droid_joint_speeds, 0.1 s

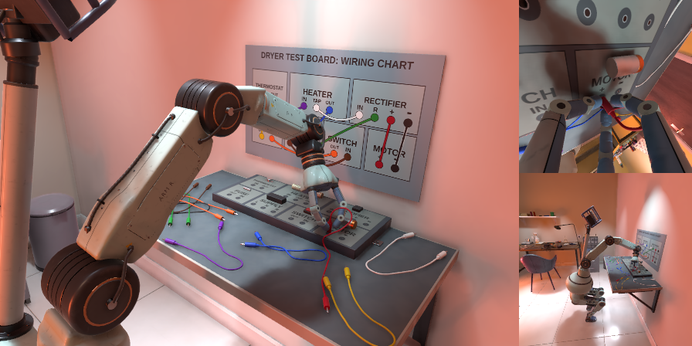R joints 1 27 74 -32 86 124, 516 -138 49, -29 -53 -80, -34 -72 60, 15, tips 0 -15 144, 14 9 146, -13 9 146. Torso joints 19. Base. Camera -222 -545 505, 71 61 -36, 66 -76 1

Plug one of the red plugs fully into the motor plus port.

[0.24, -0.32, 0.27, 0.52, -0.49, -0.53, 0.88, 0.000, -0.013, 0.005, 0.000, 0.000, 0.000, -0.011, 0.007, 0.000, 0.000, 0.000, 0.000, 0.00]
